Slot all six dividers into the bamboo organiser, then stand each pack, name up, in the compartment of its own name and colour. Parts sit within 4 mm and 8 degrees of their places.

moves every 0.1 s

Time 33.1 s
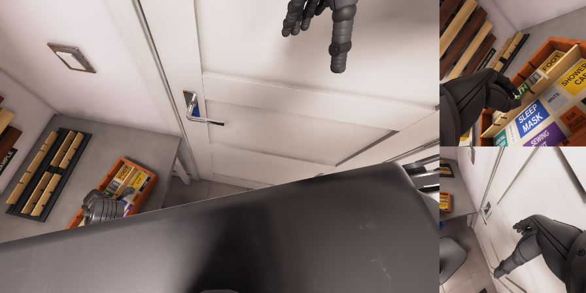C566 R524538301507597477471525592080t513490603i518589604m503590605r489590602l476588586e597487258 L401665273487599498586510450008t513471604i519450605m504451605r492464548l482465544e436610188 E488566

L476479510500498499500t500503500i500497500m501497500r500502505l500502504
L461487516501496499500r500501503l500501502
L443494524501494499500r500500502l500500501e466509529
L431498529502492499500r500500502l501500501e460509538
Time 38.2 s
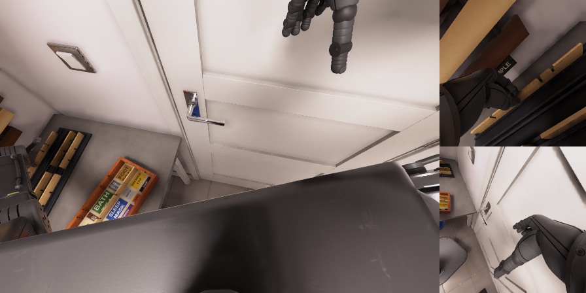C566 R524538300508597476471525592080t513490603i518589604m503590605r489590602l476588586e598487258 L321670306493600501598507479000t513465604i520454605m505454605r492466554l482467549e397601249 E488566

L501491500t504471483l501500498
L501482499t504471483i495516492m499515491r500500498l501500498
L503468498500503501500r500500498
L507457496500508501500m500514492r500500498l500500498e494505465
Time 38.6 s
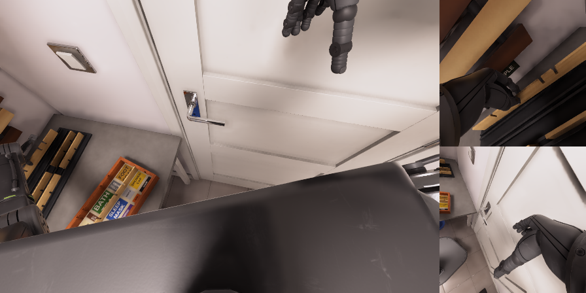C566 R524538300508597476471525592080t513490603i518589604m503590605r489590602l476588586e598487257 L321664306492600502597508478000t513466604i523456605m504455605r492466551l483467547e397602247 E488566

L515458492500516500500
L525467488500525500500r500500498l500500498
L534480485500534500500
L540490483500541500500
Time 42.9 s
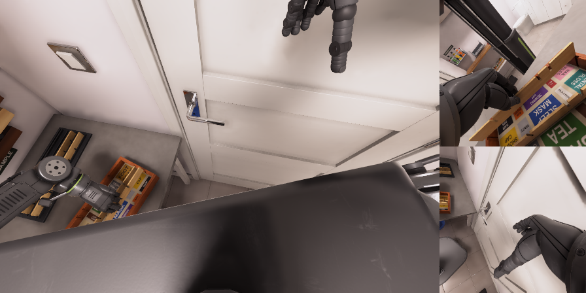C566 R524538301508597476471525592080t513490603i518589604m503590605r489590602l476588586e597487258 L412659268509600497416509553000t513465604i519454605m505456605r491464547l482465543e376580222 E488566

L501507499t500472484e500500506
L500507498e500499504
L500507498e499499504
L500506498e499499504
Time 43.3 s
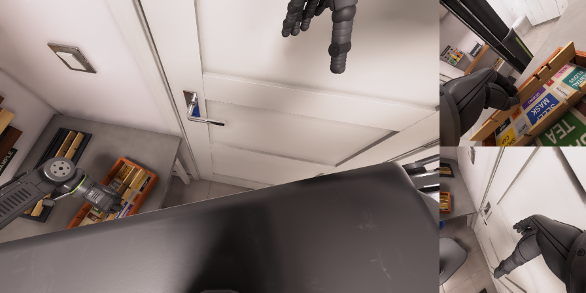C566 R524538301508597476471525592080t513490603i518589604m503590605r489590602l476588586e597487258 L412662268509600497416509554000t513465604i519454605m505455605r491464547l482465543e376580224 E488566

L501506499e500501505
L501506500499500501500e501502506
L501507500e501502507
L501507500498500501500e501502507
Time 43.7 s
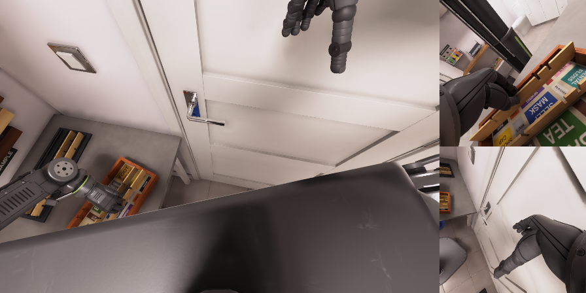C566 R524538301508597476471525592080t513490603i518589604m503590605r489590602l476588586e597487258 L412664268508600496416509554000t513465604i519454605m505455605r491464547l482465543e376580226 E488566

L501507500e501502507
L501507500e501502507
L501507500499500501500e501503506
L501507499e502504505
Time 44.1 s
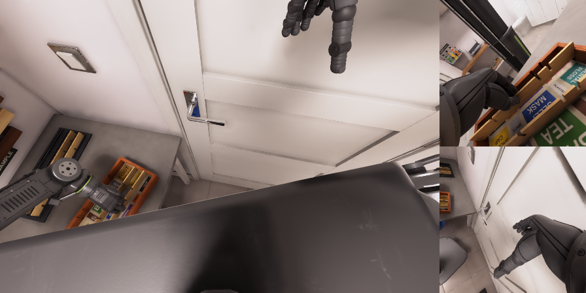C566 R524538301508597476471525592080t513490603i518589604m503590605r489590602l476588586e597487258 L412666268508600495416509553000t513465604i519454605m505455605r491464547l482465543e377581228 E488566

L501507500
L501507499
L501506499
hold
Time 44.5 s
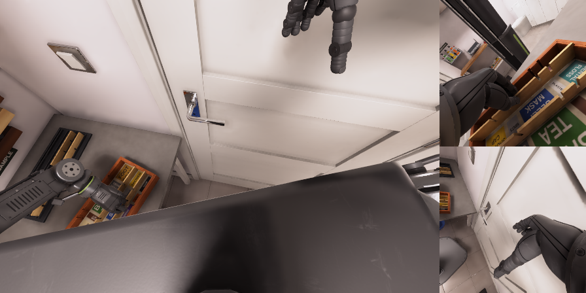C566 R524538301508597477471525592080t513490603i518589604m503590605r489590602l476588586e597487258 L412668268507600494416509553000t513465604i519454605m505456605r491464547l482465543e377582229 E488566

hold
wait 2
Lt499482492i499511495m500508496
Lt500497499i500502499m500502499
L501498500t500501500i500499500m500499500
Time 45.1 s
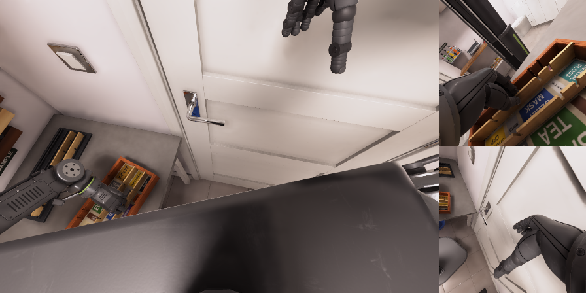C566 R524538301508597476471525592080t513490603i518589604m503590605r489590602l476588586e598487258 L413669268507600494416509553000t513466604i519454605m506455605r491464547l482465543e378583229 E488566

L500496500t500501500i499498500m500499500
L500490500t500501500i499498500m500498500e495491501
L500484500t500502500i499498500m500498500e492485501
L498478501500497500500t500505500i500496500m499495500r500500501l500500501e490481499
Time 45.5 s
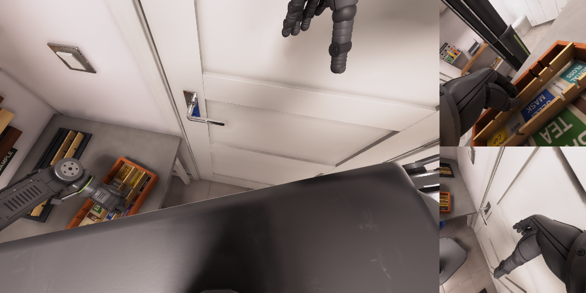C566 R524538301508597476471525592080t513490603i518589604m503590605r489590602l476588586e597487258 L412667268507600494416509553003t513468604i518452606m506453605r491464547l482465543e376581229 E488566

L495477503500492500500i501497500r500503503l501502503
L489482508500483500500m500497500r500502505l500502504
L483489513501475501500i501499500r500501503l500501502
L478495518501467503500r500500502l500500501
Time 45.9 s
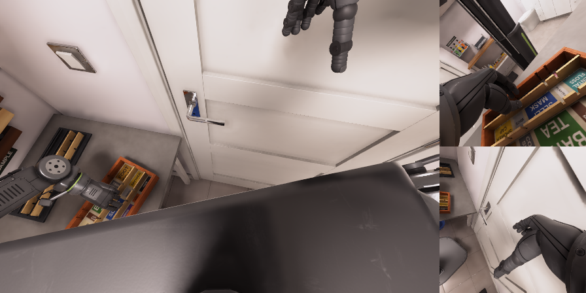C566 R524538301508597476471525592080t513490603i518589604m503590605r489590602l476588586e597487258 L410660270507600496409509541012t513473604i519448606m505449605r492466551l482467546e374575227 E488566

L474498522501461504500r500500502l501500501
L472499524501458505500
L471499524501456505500r500500502l500500501
L471499524500456506500r500500502l500500501
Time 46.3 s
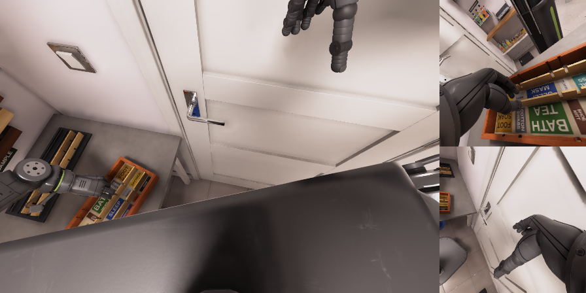C566 R524538301508597476471525592080t513490603i518589604m503590605r489590602l476588586e598487258 L401660278504600499400504499012t513473604i520448606m505449605r492466553l482467548e372571224 E488566

L471499524500456506500l500500501
L471499525499456506500r500500502l500500501
L470500525499456505500r500500501l500500501
L471500526499456504500l500500501
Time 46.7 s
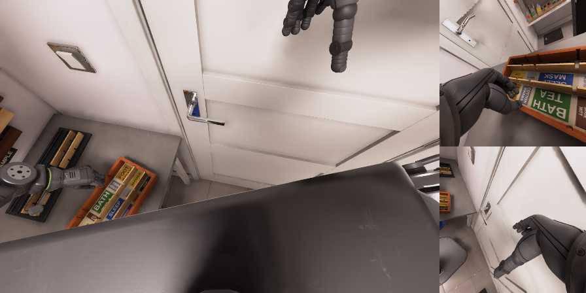C566 R524538301508597476471525592080t513490603i518589604m503590605r489590602l476588586e598487258 L392660286498600498412498453012t513473604i520448606m505449605r492466555l482467549e372568222 E488566

L471499526499455503500
L471499526499455503500l501500501
L470499525499456502500
L471499525500456501500
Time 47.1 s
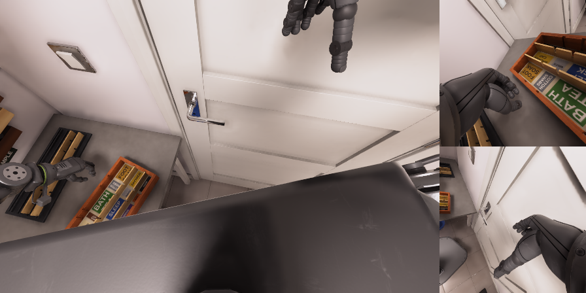C566 R524538301508597476471525592080t513490603i518589604m503590605r489590602l476588586e598487258 L382660294497600494444494418012t513473604i520448606m505448605r492466555l482467550e371567223 E488566

L471499525501456501500
L471499525501456500500
L471499525502456500500
L471499526503456500500
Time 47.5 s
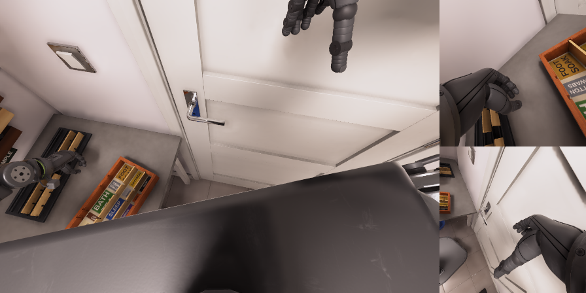C566 R524538301508597476471525592080t513490603i518589604m503590605r489590602l476588586e598487258 L374660300500600493482493402012t513473604i520448606m505448605r492466556l482467550e371567225 E488566

L471499526504456501500
L470498526505455502500
L469498525505455503500
L469499525505455504500
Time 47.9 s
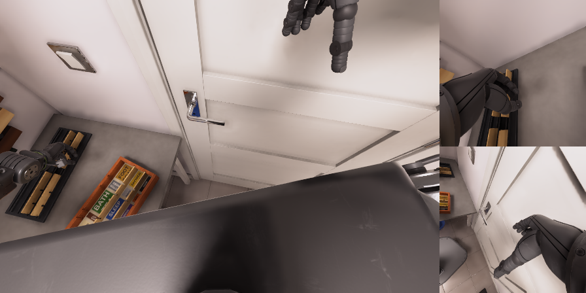C566 R524538300508597477471525592080t513490603i518589604m503590605r489590602l476588586e598487258 L363660310502600497535497406012t513473604i520448606m505448605r492466556l482467550e374574227 E488566

L470499525505455505500
L471499525505455505500
L471499525504455505500
L472499524503456505500
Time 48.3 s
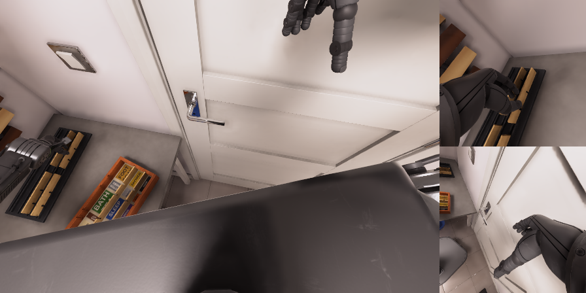C566 R524538300508597477471525593080t513490603i518589604m503590605r489590602l476588586e598487258 L354660318499600502574503433012t513473604i520448606m505448605r492466556l482467550e379585233 E488566

L473499523502457505500e526525548
L477501520501463505500
L482502517500470504500
L489507511500480503500
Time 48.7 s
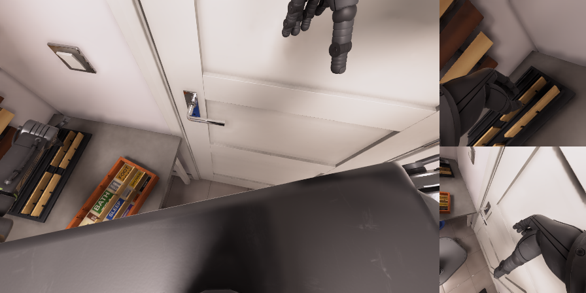C566 R524538300508597477471525592080t513490603i518589604m503590605r489590602l476588586e598487257 L345661325494600503595507469012t513473604i520448606m505448605r492466556l482467550e387592246 E488566

L495509506500488502500
L499508502
hold
hold
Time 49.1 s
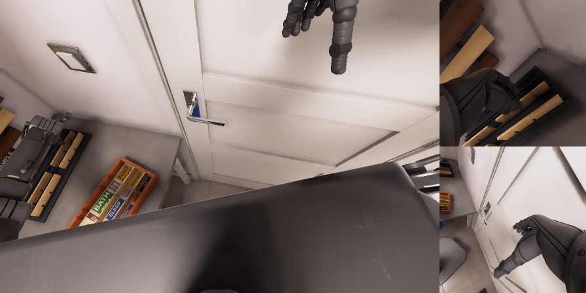C566 R524538300508597477471525592080t513490603i518589604m503590605r489590602l476588586e598487257 L344664326492600502597508479012t513473604i520448606m505448605r492466556l482467550e390594252 E488566

hold
hold
L500502501
L499505501500499500500
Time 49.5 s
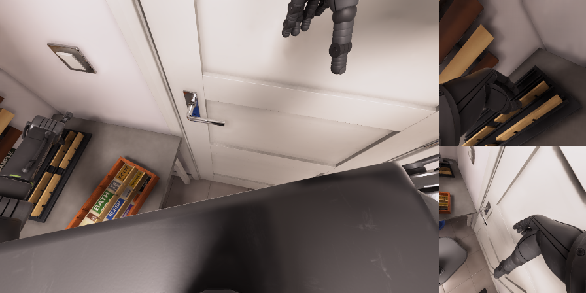C566 R524538300508597476471525592080t513490603i518589604m503590605r489590602l476588586e598487257 L343664326492600502597508479012t513473604i520448606m505448605r492466556l482467550e391594252 E488566

L500510501
L500514500
L501515500
L501512499
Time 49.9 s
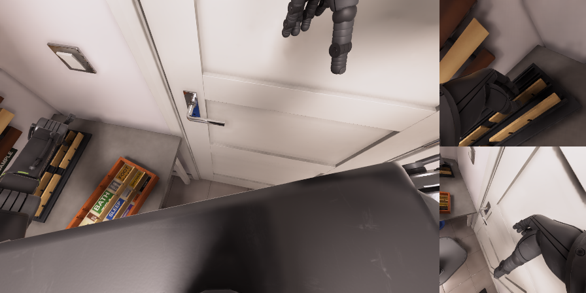C566 R524538300508597476471525592080t513490603i518589604m503590605r489590602l476588586e598487257 L343669327492600502598508480012t513473604i520448606m505448605r492466556l482467550e393595255 E488566

hold
hold
hold
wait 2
L500500499t500495500i500506500m500505500
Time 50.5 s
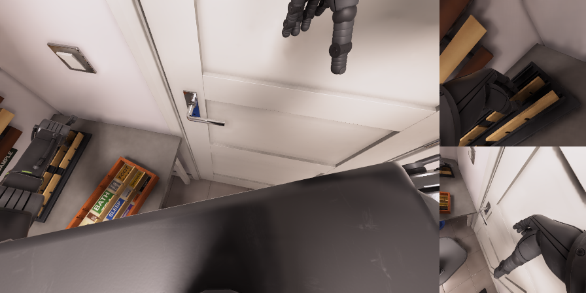C566 R524538300508597476471525592080t513490603i518589604m503590605r489590602l476588586e598487257 L343670327492600502598508480012t513473604i520448606m505449605r492466556l482467550e394596256 E488566

hold
Lt500495500i500506500m500505500
L501500500t500495500i500506500m500505500
Lt500497500m500505500
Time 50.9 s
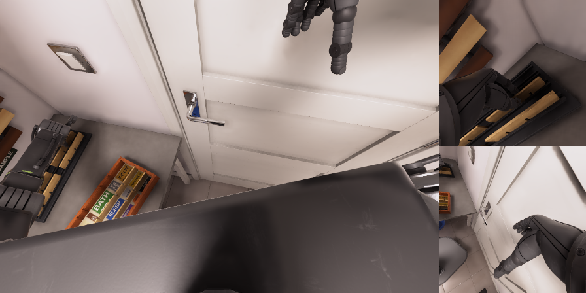C566 R524538300508597476471525592080t513490603i518589604m503590605r489590602l476588586e598487257 L343670327492600502598508480002t513468605i520454606m505454606r492466556l482467550e394596257 E488566

Lt501489496i499506497m499505497r500500499l500500499
L501500499t503477489i497511494m499509494r500500497l500500498
L501498499t504469482i496515492m499513491
L501491499t504471483i496515492l501500498
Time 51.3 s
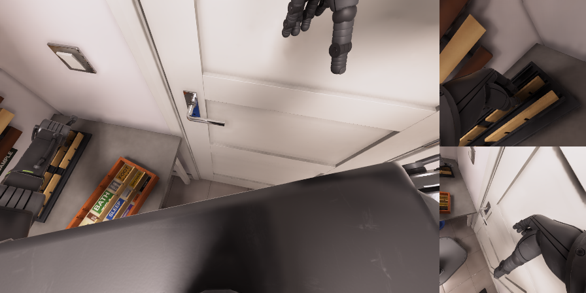C566 R524538300508597476471525592080t513490603i518589604m503590605r489590602l476588586e598487257 L343670327492600502598508480000t513466604i520455605m504455605r492466553l482467548e394596257 E488566

L501482499t504471484i496517492m499515491r500500498l501500498
L503468497500502500500r500500498
L507458494500506500500r500500498l500500498
L518459488500514500500
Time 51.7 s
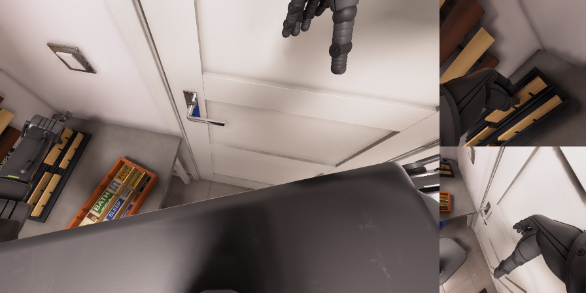C566 R524538300508597476471525592080t513490603i518589604m503590605r489590602l476588586e598487257 L344663326492600502597508478000t513466604i520456605m505455605r492467551l483467546e390594251 E488566

L530467481499522501500r500500498l500500498
L544480474499531501500e471478444
L554490468499538502500e472472444
L560496464499543501500r500499498l500499499
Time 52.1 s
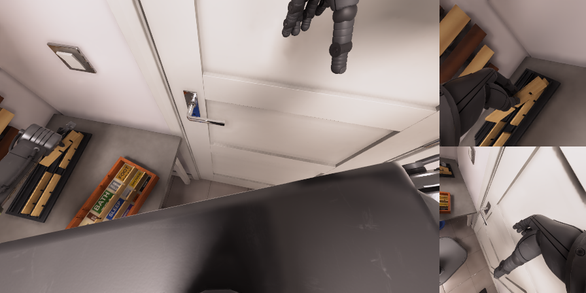C566 R524538300508597476471525592080t513490603i518589604m503590605r489590602l476588586e598487258 L355654320491599504587510452000t513466604i520456605m505455605r492467549l482467544e381588235 E488566

L563499462499545501500
L564500462499546500500
L565500462499547501500
L565500462499547501500
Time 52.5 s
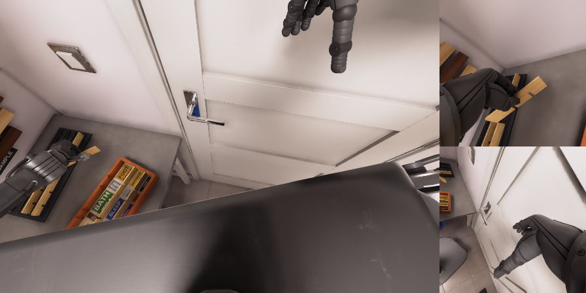C566 R524538301508597476471525592080t513490603i518589604m503590605r489590602l476588586e598487258 L376654308491599508549511414000t513466604i520456605m505455605r492466548l482466544e375577222 E488566

L564500462500546501500
L563500462500546500500t505471484r500499499l500499499
L563500461501546500500
L562500461501546500500
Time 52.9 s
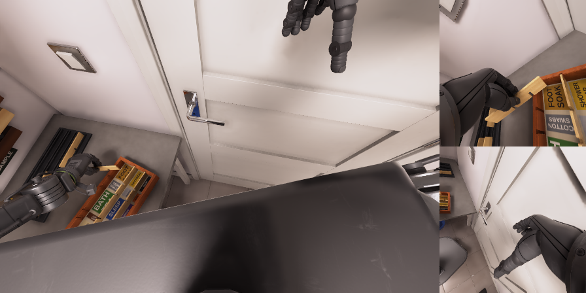C566 R524538301508597476471525592080t513490603i518589604m503590605r489590602l476588586e597487258 L396654297494599512502512401000t513466604i520456605m505455605r492465547l482465543e372568216 E488566

L560501463501544500500
L552502468501539500500r499499500
L543505473501532500500
L529509482501522500500
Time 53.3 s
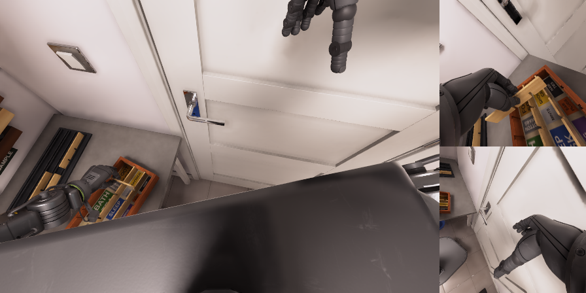C566 R524538301508597476471525592080t513490603i518589604m503590605r489590602l476588586e597487258 L411655288499599515463513408000t513466604i520456605m505455605r491464547l482465543e371564215 E488566

L518512488500513500500
L508510494
L504506497
hold
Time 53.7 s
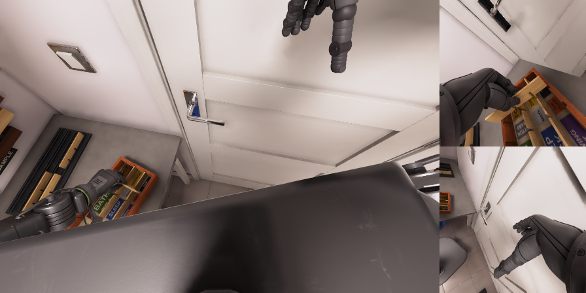C566 R524538301508597476471525592080t513490603i518589604m503590605r489590602l476588586e597487258 L414658286500599515456513411000t513466604i520456605m505455605r491464547l482465543e372567215 E488566

hold
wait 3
L500500500
L500502500499500500500
L500504500498500501500
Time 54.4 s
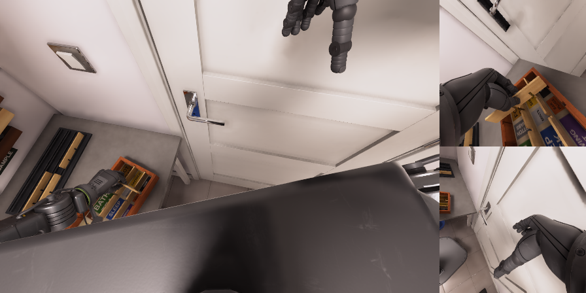C566 R524538301508597476471525592080t513490603i518589604m503590605r489590602l476588586e597487258 L414659286500599514455512411000t513466604i520456605m505455605r491464547l482465543e372567215 E488566

L501505500
L501505500498500501500
L501506500
L501506500
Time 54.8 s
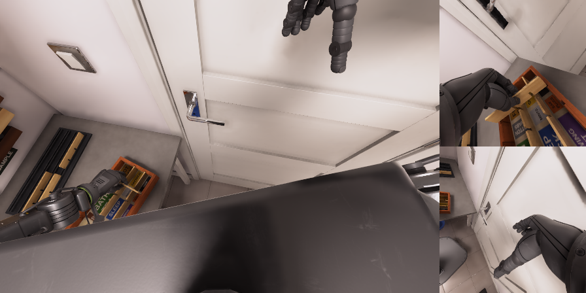C566 R524538301508597476471525592080t513490603i518589604m503590605r489590602l476588586e597487258 L414660286499599512455510411000t513466604i520456605m505455605r491464547l482465543e372568216 E488566

L502507499
L502507498
L501506499
L500506499499500499500
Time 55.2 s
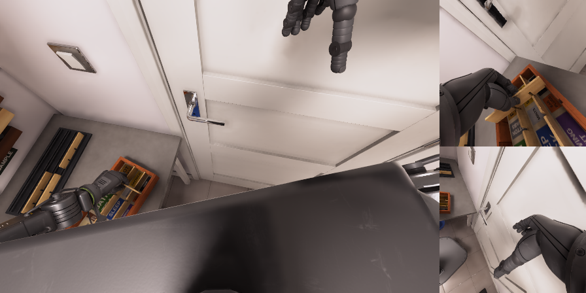C566 R524538301508597476471525592080t513490603i518589604m503590605r489590602l476588586e598487258 L415663286499599512455510411000t513466604i520456605m505455605r491464547l482465543e373570216 E488566

L500506500499500498500
L500507500499500497500
L500507500499500497500
L499507499499500497500
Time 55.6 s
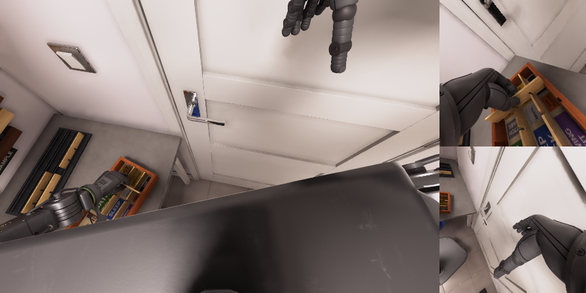C566 R524538301508597476471525592080t513490603i518589604m503590605r489590602l476588586e598487258 L414665286502599511456510411000t513466604i520456605m505455605r491464547l482465543e374572217 E488566

L499506500499500497500
L499507500499500498500i496518491
L500507500
L501507499
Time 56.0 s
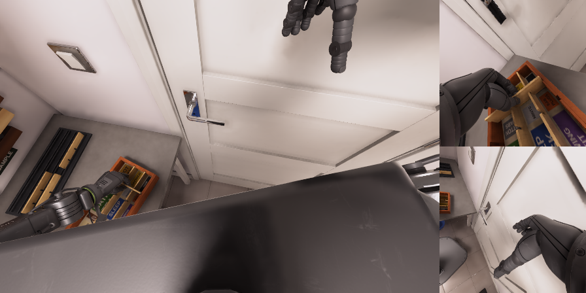C566 R524538301508597476471525592080t513490603i518589604m503590605r489590602l476588586e597487258 L414667286504599510456511411000t513466604i519456605m505455605r491464547l482465543e374573218 E488566

L501507499
L501507499
L500507499
L500506499
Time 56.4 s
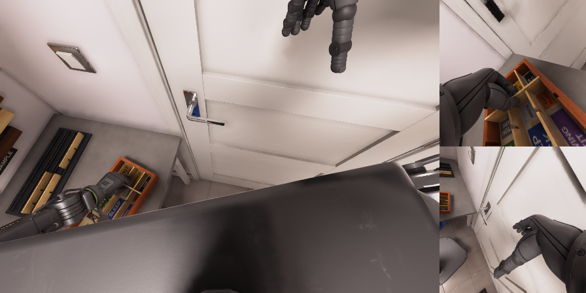C566 R524538301508597476471525592080t513490603i518589604m503590605r489590602l476588586e597487258 L414670286504599509456510411000t513466604i519456605m505455605r491464547l482465543e375575218 E488566

hold
hold
hold
Lt504475487i497515493m499512493
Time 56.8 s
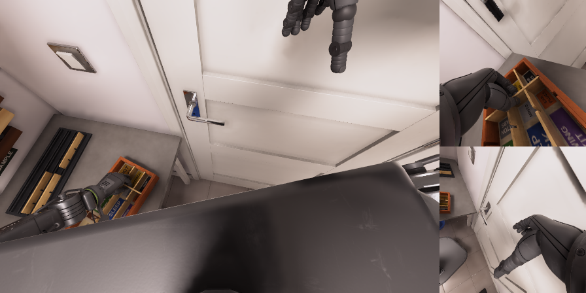C566 R524538301508597476471525592080t513490603i518589604m503590605r489590602l476588586e597487258 L414670286504599510456510411000t513466604i519456605m505455605r491464547l482465543e375576218 E488566

L501499499t502489496i499507498m500505498
L501498499t500501500i499500500m501500500
L501496499i498499500m501499500
L501490499t500501500i499498500m500498500
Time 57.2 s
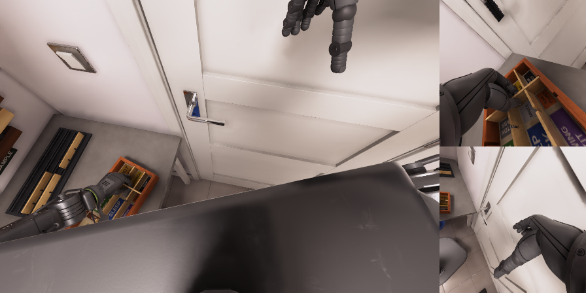C566 R524538301508597476471525592080t513490603i518589604m503590605r489590602l476588586e597487258 L414670286504599509456510411002t513468604i519454606m506454605r491464547l482465543e375575217 E488566

L501481499t500501499i500498499m500498499
L501468499t500504499i499495499m500496499
L500458500t500505500i500495500m500496500r500502502l500501501
L501452500t500504501r500502505l500502505
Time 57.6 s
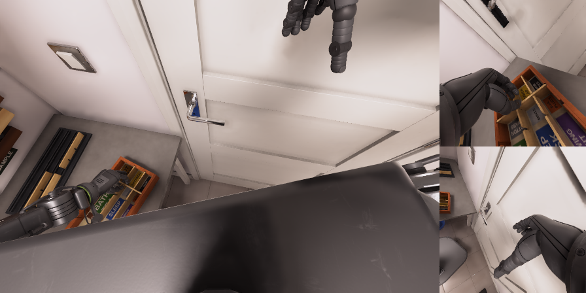C566 R524538301508597476471525592080t513490603i518589604m503590605r489590602l476588586e597487258 L414660286504599509456510411010t513472604i519449606m506449605r491466548l482466543e372569217 E488566

L501451499r500501504l500501503
L501457499l501502503
L501466499r500500502l501501502
L501479499i501500499l501501502
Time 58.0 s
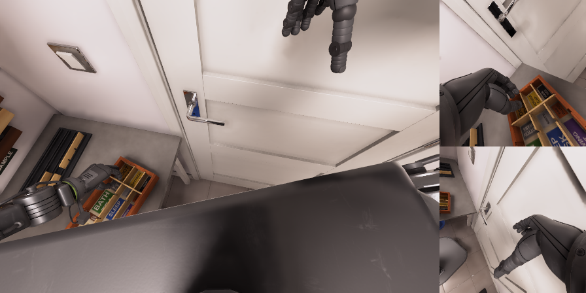C566 R524538301508597476471525592080t513490603i518589604m503590605r489590602l476588586e597487258 L414647286504599509456510411012t513474605i519448606m506449605r491466552l482468548e370557217 E488566

L501489499r500500502
Lr500500502l500500501
Ll500500501
Lr500500502
Ll500500501
Ll500499501 B500500501
